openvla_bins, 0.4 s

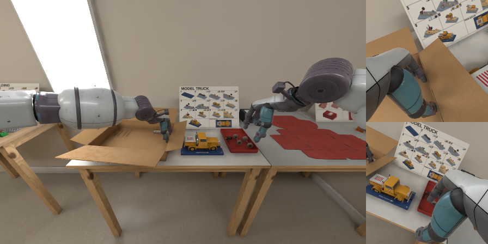R 272 35 510, -21 86 46, 0 -47 88, 46, tips 21 13 153, 21 104 155, 9 55 93. L -83 78 736, 25 87 42, -12 46 -88, 34, tips 21 -20 153, 21 -95 155, 9 -54 93. Base. Head 0 28. Camera 470, 0 -88 -47

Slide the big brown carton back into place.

128 128 128 128 128 128 99 128 128 128 128 128 128 128 128 128 125 124 126 128 128 128 75 128 129 128 128 126 128 128 128 128 128 128 128 128 128
